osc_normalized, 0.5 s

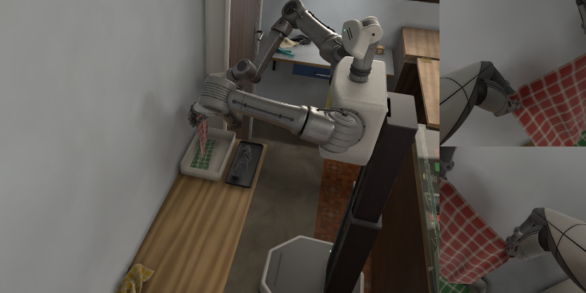R 672 -267 317, 35 -1 -94, 92 19 34, 0, tips 18 46 135, 28 53 135, 6 52 136, -12 52 132. L 663 -65 313, 35 -6 -94, -94 0 -35, 0, tips 17 -43 135, 21 -55 136, 7 -52 135, -11 -51 131. Base. Camera 178 1222 1371, 21 -72 -66, -96 -29 1

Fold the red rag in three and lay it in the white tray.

[0.115, -0.119, -0.130, -0.022, -0.182, 0.098, 1.00, 0.000, 0.000, 0.000, 0.000, 0.000, 0.000, 0.000, 0.000, 0.000, 0.000, 0.000, 0.000, 0.098, -0.121, -0.132, 0.000, -0.173, 0.000, 0.99, 0.000, 0.000, 0.000, 0.000, 0.000, 0.000, 0.000, 0.000, 0.000, 0.000, 0.000, 0.000, 0.000, 0.000, 0.000]
